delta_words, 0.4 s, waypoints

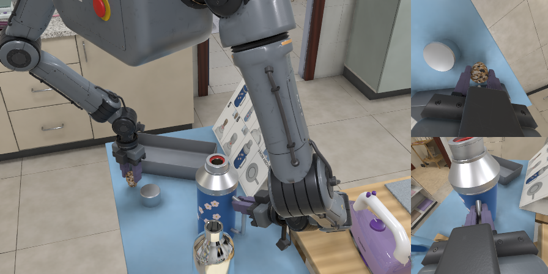R 86 862 884, -66 42 63, 69 0 72, 13. L -244 973 1132, 0 100 0, -86 0 52, 38. Base. Camera 1030, 0 59 81, 100 1 0

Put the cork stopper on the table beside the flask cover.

R right 0 tipaway 0 close 13 L down 18 open 16 B500500500
